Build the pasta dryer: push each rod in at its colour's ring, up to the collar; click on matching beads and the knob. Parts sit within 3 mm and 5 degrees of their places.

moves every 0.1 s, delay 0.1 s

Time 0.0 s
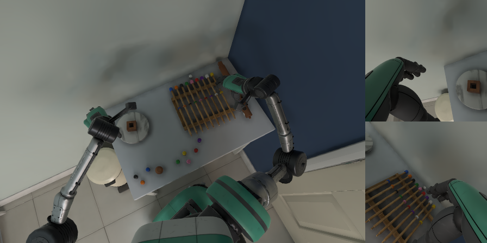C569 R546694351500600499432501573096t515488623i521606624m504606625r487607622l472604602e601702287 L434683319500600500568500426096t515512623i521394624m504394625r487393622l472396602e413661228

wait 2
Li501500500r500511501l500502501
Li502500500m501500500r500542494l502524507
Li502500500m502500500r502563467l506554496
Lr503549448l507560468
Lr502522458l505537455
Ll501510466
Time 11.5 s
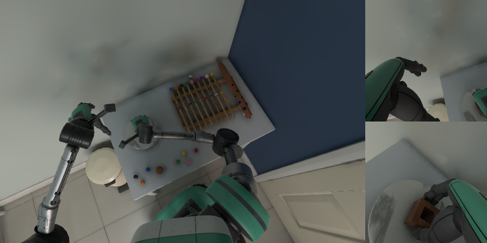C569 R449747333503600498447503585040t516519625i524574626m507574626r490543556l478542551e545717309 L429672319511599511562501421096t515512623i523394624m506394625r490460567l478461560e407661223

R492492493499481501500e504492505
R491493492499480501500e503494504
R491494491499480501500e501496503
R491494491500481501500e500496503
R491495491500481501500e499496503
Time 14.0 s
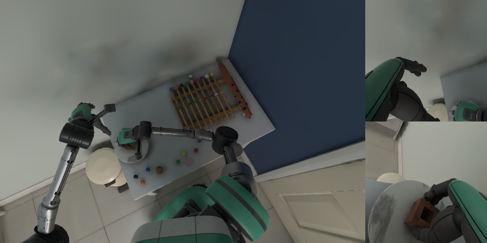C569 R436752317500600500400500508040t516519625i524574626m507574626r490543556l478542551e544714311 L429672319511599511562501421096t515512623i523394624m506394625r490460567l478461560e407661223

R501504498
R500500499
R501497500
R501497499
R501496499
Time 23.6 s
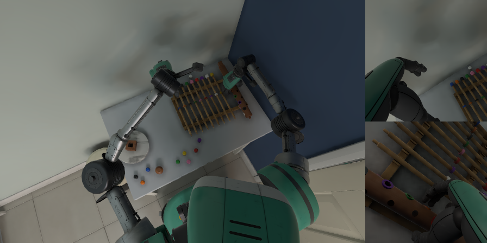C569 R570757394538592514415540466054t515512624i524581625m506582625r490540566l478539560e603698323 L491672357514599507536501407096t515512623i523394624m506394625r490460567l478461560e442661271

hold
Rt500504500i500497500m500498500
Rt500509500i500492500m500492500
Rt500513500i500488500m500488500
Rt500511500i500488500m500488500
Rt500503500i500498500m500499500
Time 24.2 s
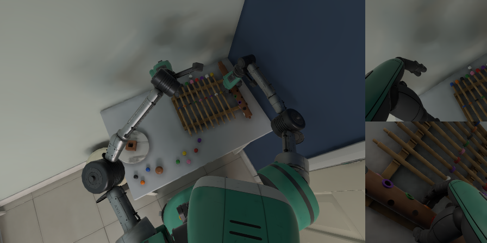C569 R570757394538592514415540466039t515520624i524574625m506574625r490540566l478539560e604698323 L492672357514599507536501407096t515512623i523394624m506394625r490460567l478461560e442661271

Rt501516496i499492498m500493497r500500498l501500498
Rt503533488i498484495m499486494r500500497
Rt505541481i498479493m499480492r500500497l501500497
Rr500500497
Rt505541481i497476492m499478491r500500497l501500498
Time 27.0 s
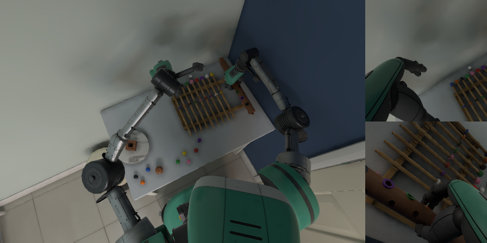C569 R570745394538592514415540466029t515525624i524569625m506570625r490543556l478542551e606694324 L492672357514599507536501407096t515512623i523394624m506394625r490460567l478461560e442661271

R463482490502507511500 L486475465506505498500
R455478486503508514500t504531489i497484496 L480469456508506497500
R454478485503508515500 L478468454508507497500
R455479485502509516500 L478469455507507498500
R456479486502509516500t503530489m499486495 L477469457506507498500
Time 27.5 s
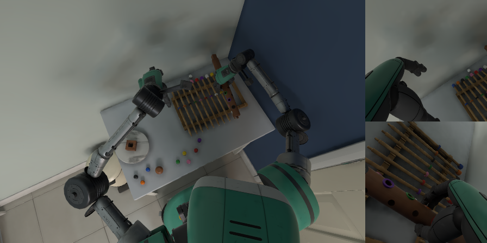C569 R552738389522597515406525477029t516525624i523570625m507570625r490543556l478542551e608696322 L484660341518597516528511405096t515512623i523394624m506394625r490460567l478461560e429663260

R456479485502508516500t503529489i499484495e505506496 L475469458506507497500
R455479484502508516500t502529490 L476472461506506498500e478502466
R456479483503509516500t503530489 L484482474504504499500
R456479483503509516500t503532488i498483495m499485494
R457480483502509516500
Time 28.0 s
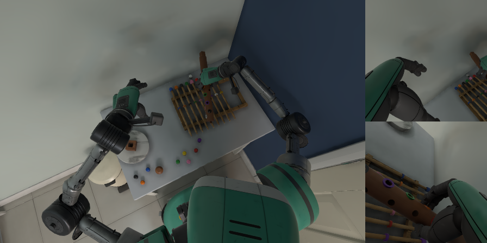C569 R527727381496598518400498493029t516525624i524569625m506570625r490543556l478542551e609700320 L473646322524594525519521404096t515512623i523394624m506394625r490460567l478461560e418664245

R457480482502508516500t503533487m500484494
R457480481503508516500
R457479479503509516500
R457479478503509516500
R457480478503508516500 L500499499
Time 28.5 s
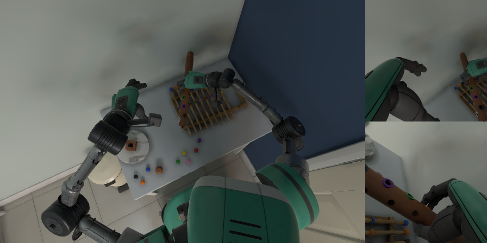C569 R503717373472593525405470508029t516525624i524569625m507570625r490543556l478542551e606706318 L473646322524594524518520404096t515512623i523394624m506394625r490460567l478461560e418664245

R458480478503508516500
R458481477502509516500
R458481476502509516500
R458481476503509516500t503532488m498485494
R459481475503509516500
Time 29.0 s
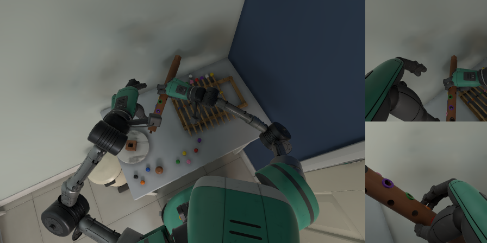C569 R480707361452581535420444521029t516525624i524569625m507569625r490543556l478542551e595716314 L473646322524594524518520404096t515512623i523394624m506394625r490460567l478461560e418664245

R459481474503509516500
R459481475503509516500
R462482476503509515500e457517472
R476488484502506509500t502531488i498484495m500486495e476507485
Re492502496
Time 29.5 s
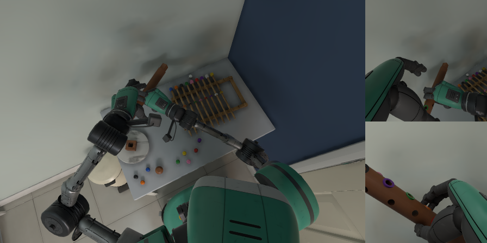C569 R458697349438563548444423529029t516525624i524569625m506569625r490543556l478542551e571730301 L473646322524594524518520404096t515512623i523394624m506394625r490460567l478461560e418664245

hold
R502500501501500500500t503533487i498483495m500485494
Rt503535486m499484494
hold
hold
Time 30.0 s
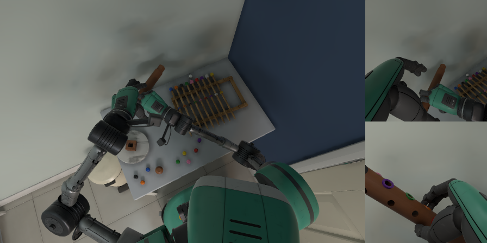C569 R455695348437560550447420529029t515525624i523569625m507569625r490543556l478542551e569730300 L473646322524594524518520404096t515512623i523394624m506394625r490460567l478461560e418664245

hold
B499501503
B498506510
B495512522
B492518534
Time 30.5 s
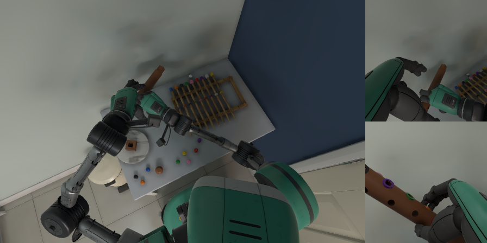C569 R454696347437560549446420528029t515525624i523569625m506569625r490543556l478542551e568730299 L472646321523594524519520404096t515512623i523394624m506394625r490460567l478461560e417664243

B489524546
Rt503533487m500485495 B486530555
B484534563
B482537570
B480539575
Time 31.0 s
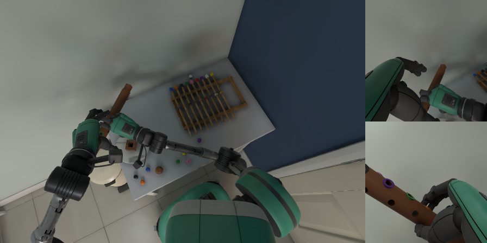C569 R424696319429560537442421519029t515525624i523569625m506569625r490543556l478542551e545730292 L446646296519594528536520409096t515512623i523394624m506394625r490460567l478461560e406664210

B479541579
B479542580
B479542580
B480540578
B481538574
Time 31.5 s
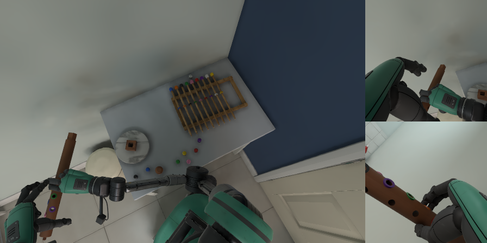C569 R388696262422560516439421501029t515525624i523569625m506569625r490543556l478542551e512730271 L416646247510594533560520423096t515512623i523394624m506394625r490460567l478461560e402664153

Rt502532488m500486495 B483535567
B485532559
B487527551
B490522541
B493515530
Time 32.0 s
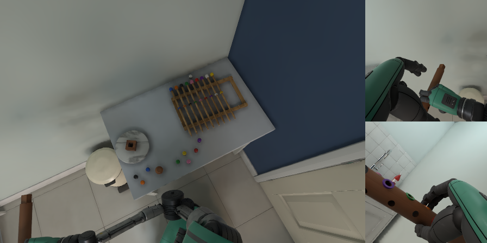C569 R372695209420560497441421487029t515525624i523569625m507569625r490543556l478542551e490730247 L402646200502594534577521439096t515512623i523394624m506394625r490460567l478461560e411664106

Ri498484495 B496509518
hold
hold
hold
hold
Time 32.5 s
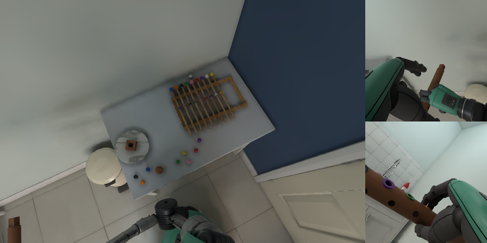C569 R370695196420560492442421483029t515525624i523569625m507569625r490543556l478542551e485730241 L401646189500594534580520444096t515512623i523394624m506394625r490460567l478461560e415664095

hold
hold
hold
hold
R505499511496505504500e510506500 L481499507509494502500
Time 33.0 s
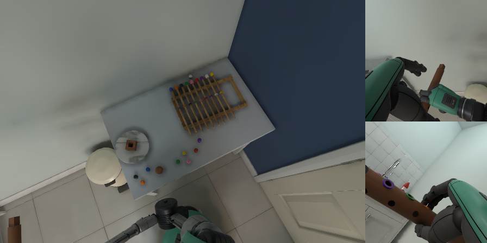C569 R370695196420560492442420483029t515525624i523569625m507569625r490543556l478542551e485730241 L401646189500594534580520444096t515512623i523394624m506394625r490460567l478461560e415664096

R509499521492510509500e520512499 L461500513518489505500
R512499526490512511500e526515497 L451503514522488508500
R513499527489512511500e526515493 L449505513521489510500
R514500529489512511500e526514491 L448510511520490512500
R516500531490512511500e526513489 L449515510519492515500
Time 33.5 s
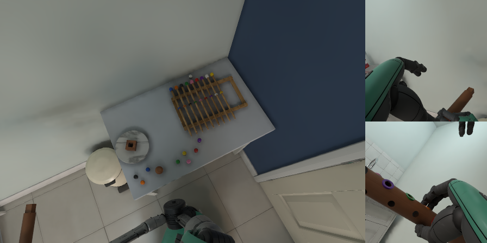C569 R374695206412547498453412503029t514525624i523569625m507569625r490543556l478542551e495736239 L382646196485580557584541465096t515512623i523394624m506394625r490460567l478461560e415672093

R517500532490512511500t504532488i499485496m499485494e526511488 L452522509517495518500
R518501532490512511500e524509489 L456530510515498519500
R519502534490513510500e523507494 L465540514512502520500
R520502535490513510500e520504501 L476548518508506521500
R520501536490513511500e518502505 L489551522504509519500
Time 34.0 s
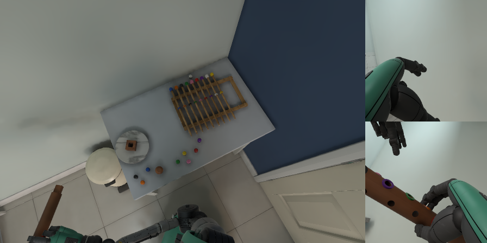C569 R383695224405530511474408528029t515525624i524569625m507569625r490543556l478542551e508741235 L357658202460553575569571487096t515512623i523394624m506394625r490460567l478461560e419691091

R521502537490513511500e517503501 L499553524502511517500
R522502537490513511500e516503497 L507552525500512514500
R523502537489512511500t504531489 L512551524499513511500
R523501538489513511500 L517547524498513509500
R523503538490513511500 L520547523497513508500
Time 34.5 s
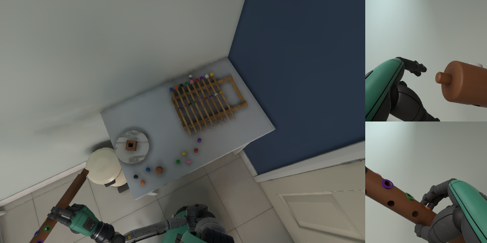C569 R394695243405514528501412548029t515525624i524569625m507569625r490543556l478542551e517742235 L356684215464539585543588478096t515512623i523394624m506394625r490460567l478461560e425709098

R523503538490513511500 L522545523496513507500
R523503538490513511500e506500503 L524544522496513506500
R522503537490513511500e503499506 L526543521496513504500
R522502537490513511500e501499506 L527543520496513503500
R522502537489513511500e499500501 L528542519495513503500
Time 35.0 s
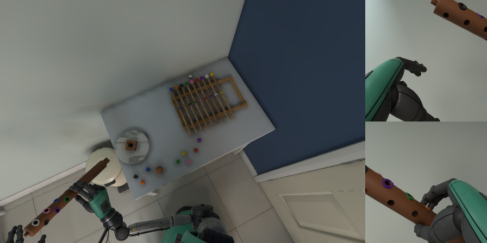C569 R407696264412502547530425559029t516525624i524569625m507569625r490543556l478542551e521743236 L369709227479541589525590464096t515512623i523394624m506394625r490460567l478461560e428715105

R522502536489513511500 L530541519495514503500
R521502535490513511500e496500498 L531540518495514502500
R520502534490512511500e494498507 L532540517495513501500
R519502533490512511500e492498506 L533539516494513501500
R518502532490512510500e490499501 L534540515494513500500
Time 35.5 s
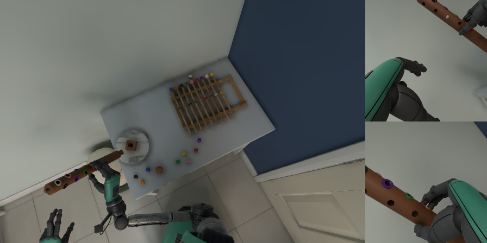C569 R419697283425496566557446562029t516525624i524569625m507569625r490543556l478542551e520742237 L386731237499548588510588453096t515512623i523394624m506394625r490460567l478461560e428717112

R518501531490512510500e488498506 L534538513494513500500
R517501530490512511500e487497508 L536538512494514499500
R516501529490512511500e484498502 L536537512494514499500
R515500528490512511500e483496504 L534534511494512499500
R514501526490512511500e483494509 L522522507496508499500
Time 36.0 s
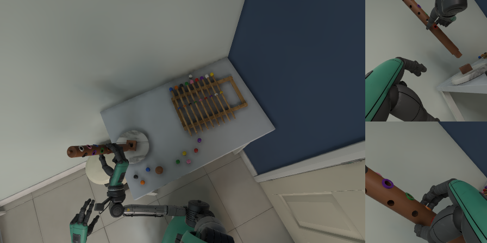C569 R429699300442496581578470555029t516525624i524569625m507569625r490543556l478542551e514741239 L405752244520556580498582443096t515512623i523394624m506394625r490460567l478461560e429718123

R513499525490512511500e480494507 L508507502
R511499524490512511500e478495502
R510501522490511511500e480494505
R507508516492508508500e490494509 L500499500
R505514509495505505500e498497506
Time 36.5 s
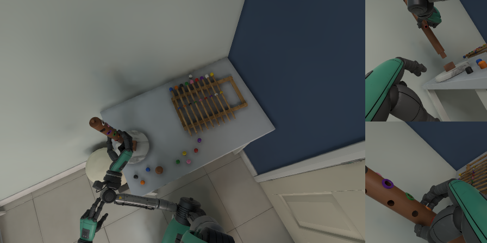C569 R436700314461501592592497539029t516525624i524569625m507569625r490543556l478542551e505738242 L411758246526559576494580440096t515512623i523394624m506394625r490460567l478461560e430718127

R503511504
hold
R500500499
hold
hold
